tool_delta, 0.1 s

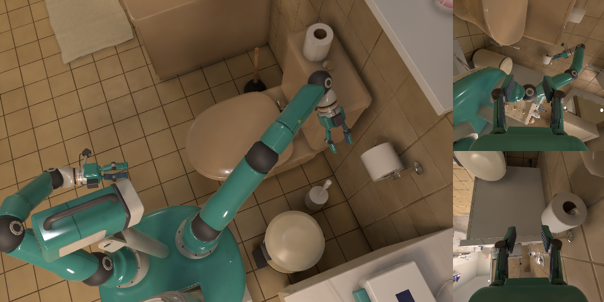R 320 1199 445, 37 71 -60, 87 -4 49, 48. L -422 1275 386, 93 31 20, 26 -93 24, 55. Camera 2010, -5 94 34, 100 5 0

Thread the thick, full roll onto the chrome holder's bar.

R495480483501500500500 L500500500
